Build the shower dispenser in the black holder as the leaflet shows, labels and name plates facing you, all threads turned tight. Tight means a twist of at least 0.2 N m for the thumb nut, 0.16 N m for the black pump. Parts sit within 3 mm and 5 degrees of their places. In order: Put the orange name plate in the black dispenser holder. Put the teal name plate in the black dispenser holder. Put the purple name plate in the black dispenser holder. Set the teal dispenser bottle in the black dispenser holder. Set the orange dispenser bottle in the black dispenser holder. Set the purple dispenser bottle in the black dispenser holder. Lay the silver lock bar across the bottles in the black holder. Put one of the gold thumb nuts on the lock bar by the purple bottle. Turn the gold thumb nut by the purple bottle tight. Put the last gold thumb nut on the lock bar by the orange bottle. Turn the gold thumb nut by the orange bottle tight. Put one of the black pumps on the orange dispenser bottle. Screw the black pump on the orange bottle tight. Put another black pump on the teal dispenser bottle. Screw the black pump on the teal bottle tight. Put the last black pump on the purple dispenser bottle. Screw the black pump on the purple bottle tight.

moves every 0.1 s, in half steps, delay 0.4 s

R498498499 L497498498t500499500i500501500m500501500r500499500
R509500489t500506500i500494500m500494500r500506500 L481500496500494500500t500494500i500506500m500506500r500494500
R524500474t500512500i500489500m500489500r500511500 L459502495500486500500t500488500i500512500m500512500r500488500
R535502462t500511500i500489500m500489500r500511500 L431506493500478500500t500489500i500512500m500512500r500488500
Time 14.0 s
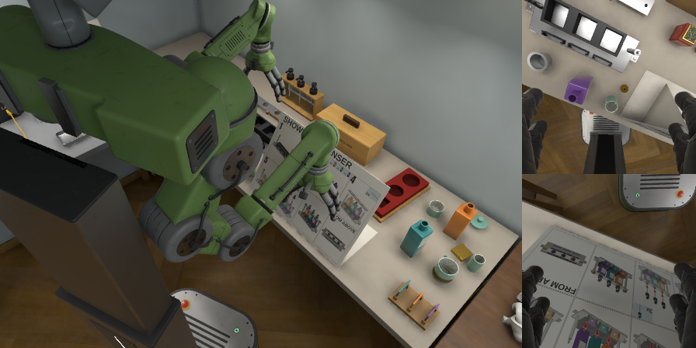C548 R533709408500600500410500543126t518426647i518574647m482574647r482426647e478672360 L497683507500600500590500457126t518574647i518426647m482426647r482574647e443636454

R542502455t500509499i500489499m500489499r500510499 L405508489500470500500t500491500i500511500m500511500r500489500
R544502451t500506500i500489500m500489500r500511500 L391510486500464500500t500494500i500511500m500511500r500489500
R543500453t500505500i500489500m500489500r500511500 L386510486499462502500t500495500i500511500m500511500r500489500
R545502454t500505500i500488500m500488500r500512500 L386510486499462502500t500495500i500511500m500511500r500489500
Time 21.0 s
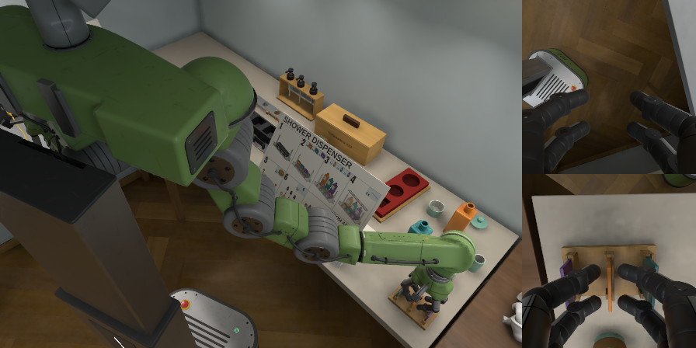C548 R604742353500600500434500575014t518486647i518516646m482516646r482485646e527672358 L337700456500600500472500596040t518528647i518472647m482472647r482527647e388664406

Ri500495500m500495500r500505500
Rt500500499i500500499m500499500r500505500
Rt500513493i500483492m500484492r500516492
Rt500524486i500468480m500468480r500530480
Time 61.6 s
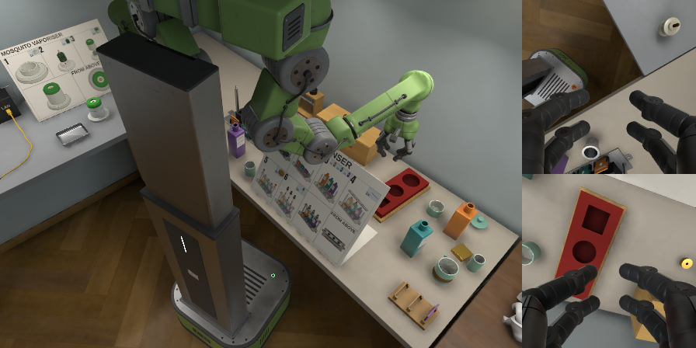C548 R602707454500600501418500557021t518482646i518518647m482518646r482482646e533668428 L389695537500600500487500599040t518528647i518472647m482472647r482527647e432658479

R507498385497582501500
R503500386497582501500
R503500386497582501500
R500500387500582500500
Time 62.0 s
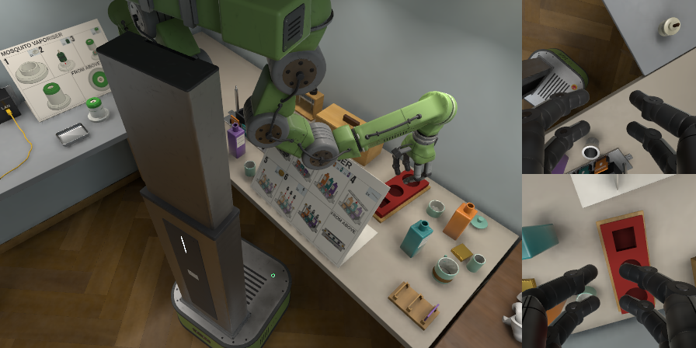C548 R607707431500600502467499594021t518482646i518518647m482518646r482482646e534667423 L389695537500600500487500599040t518528647i518472647m482472647r482527647e432658479

R500500387500582500500
R498500386497580501500
R498498386497582501500
R500498387497582501500
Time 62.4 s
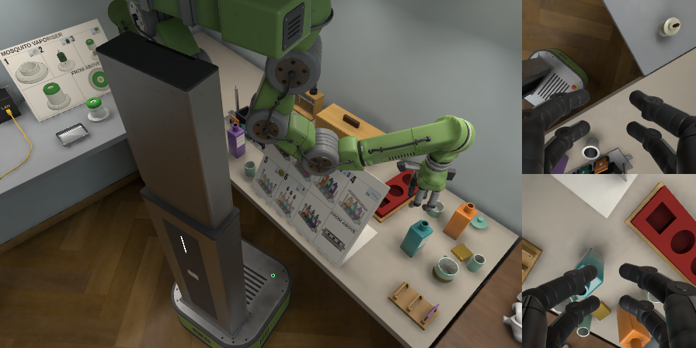C548 R609707406500600501527499596021t518482646i518518647m482518646r482482646e536668417 L389695537500600500487500599040t518528647i518472647m482472647r482527647e432658479

R504498388497580501500
R506498389498580499500
R506502389498582499500
R505514401498582499500
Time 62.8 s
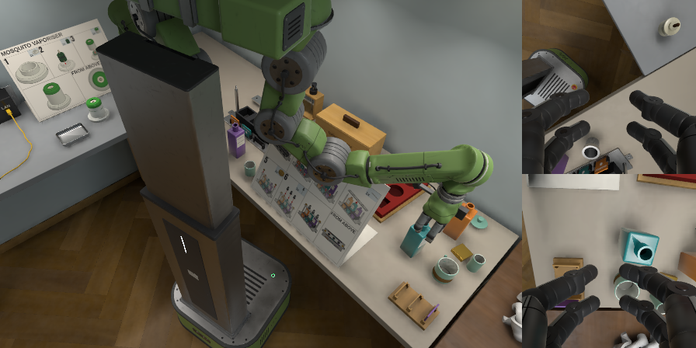C548 R609707382500600501578499563021t518482646i518518647m482518646r482482646e541669410 L389695537500600500487500599040t518528647i518472647m482472647r482527647e432658479

R507528419498580499500
R503554446498580499500
R501576468498580499500
R500590487498574499500
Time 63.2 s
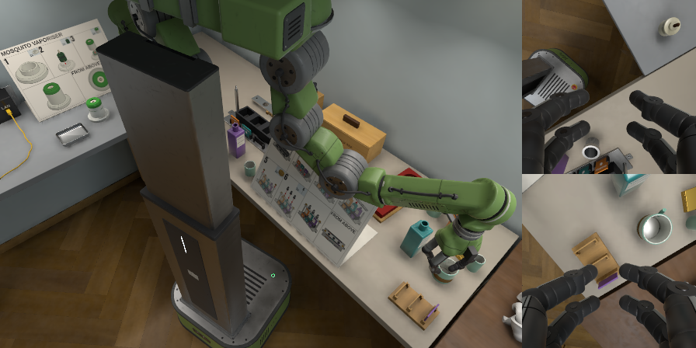C548 R610708358500600501600500507021t518482646i518518647m482518646r482482646e549668398 L389695537500600500487500599040t518528647i518472647m482472647r482527647e432658479

R501590498498564499500
R500572504496540499500
R500548504497516497500
R500524504
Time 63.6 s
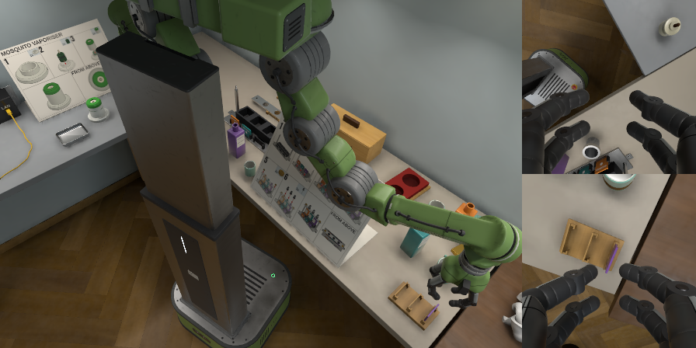C548 R611719345499600501586501449021t518482646i518518647m482518646r482482646e552670391 L389695536500600500487500599040t518528647i518472647m482472647r482527647e432658479

R499508502
hold
hold
hold
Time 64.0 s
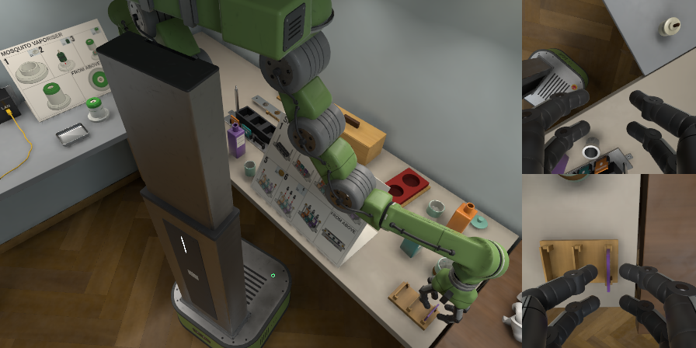C548 R611734344499600500566501425021t518482646i518518647m482518646r482482646e551672392 L389695537500600500487500599040t518528647i518472647m482472647r482527647e432658479

hold
R497498503
R496496505
hold
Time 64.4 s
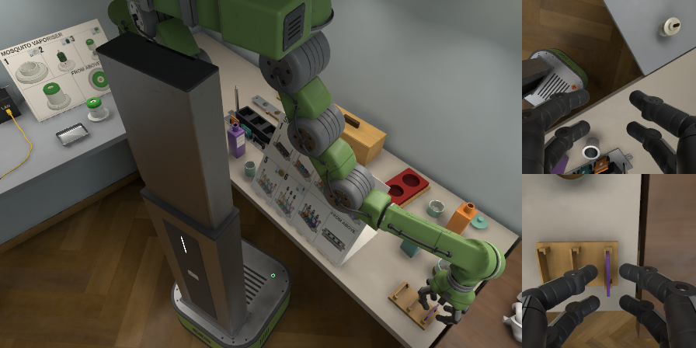C548 R611736344500600500566500425021t518482646i518518647m482518646r482482646e551672392 L389695537500600500487500599040t518528647i518472647m482472647r482527647e432658479

R499498502
hold
hold
R500514500499502502500
R502528501
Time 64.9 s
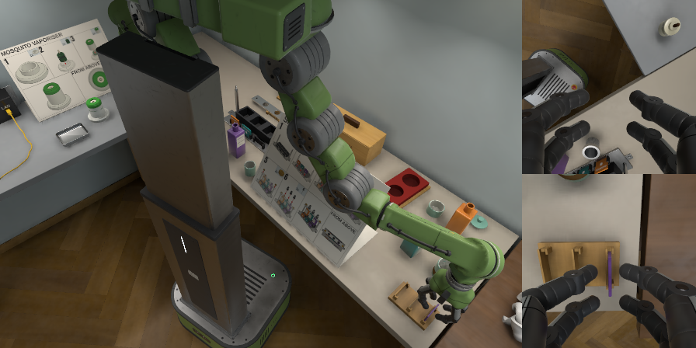C548 R611735345500600500566500425021t518482646i518518647m482518646r482482646e550673393 L389695537500600500487500599040t518528647i518472647m482472647r482527647e432658479

R502530501500502500500
R500522500
R497512501
hold
hold
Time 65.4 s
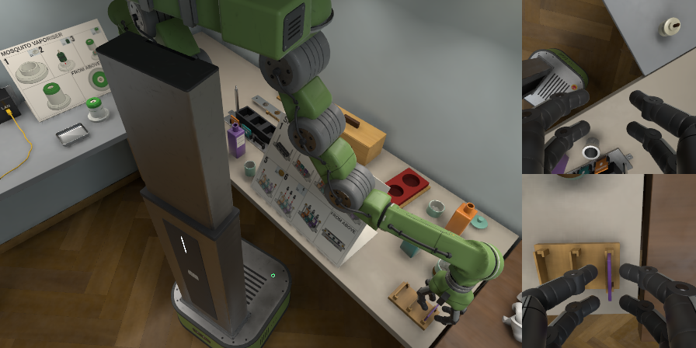C548 R611739345499600500565501424021t518482646i518518647m482518646r482482646e551672392 L389695537500600500487500599040t518528647i518472647m482472647r482527647e432658479

Rt500502500i500497500m500498500r500502500
Rt500504500i500495500m500496500r500504500
Rt500504500i500495500r500504500
Rt500504500i500495500m500496500r500504500
Rt500504500i500495500m500496500r500504500
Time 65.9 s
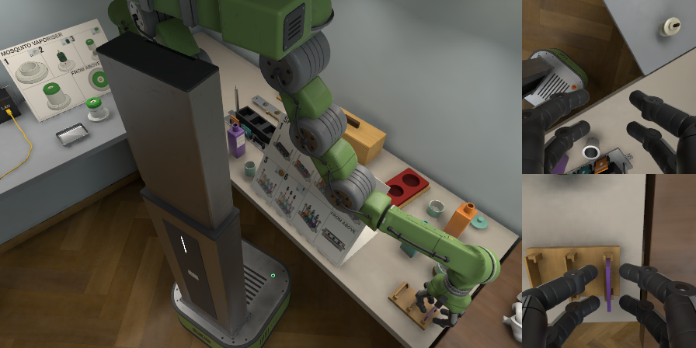C548 R611742344500600500565500424021t518482646i518518647m482518646r482482646e552673392 L389695537500600500487500599040t518528647i518472647m482472647r482527647e432658479

Rt500504500i500495499m500496500r500504500
Rt500504500i500494499m500496500r500504500
Rt500504500i500495500m500496500r500505500
Rt500504500i500496500m500496500
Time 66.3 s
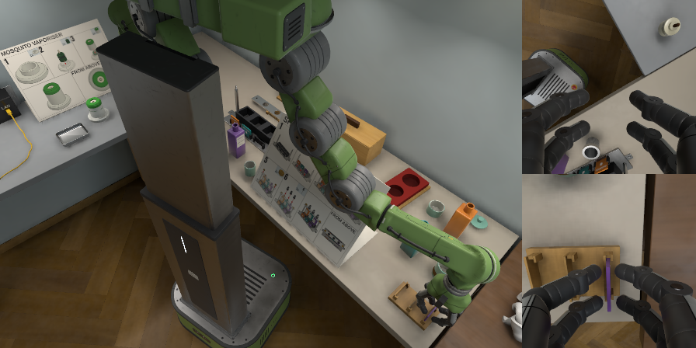C548 R611742344500600500565500424011t518486646i518513647m482515646r482486646e551673392 L389695537500600500487500599040t518528647i518472647m482472647r482527647e432658479

Rt500499500i500501500m500496500r500505500
Rt500501500i500498499m500499500r500501500
Rt500513494i500481491m500483492r500517491
Rt500524487i500466479m500468480r500532479
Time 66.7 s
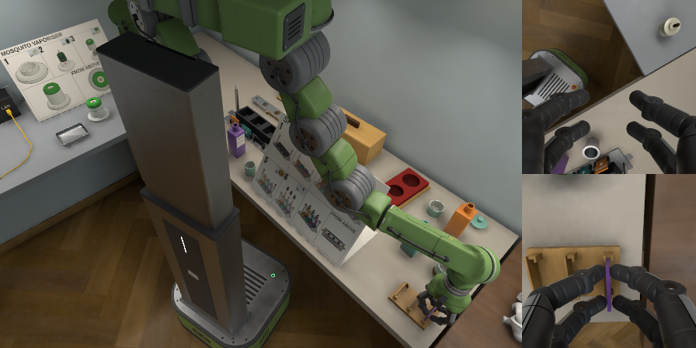C548 R611742344500600500565500424002t518490646i518508647m482510646r482490646e551673392 L389695537500600500487500599040t518528647i518472647m482472647r482527647e432658479

R499500502t500530480i500458468m500459469r500541468
hold
Rr500540470
Rm500461470r500539470
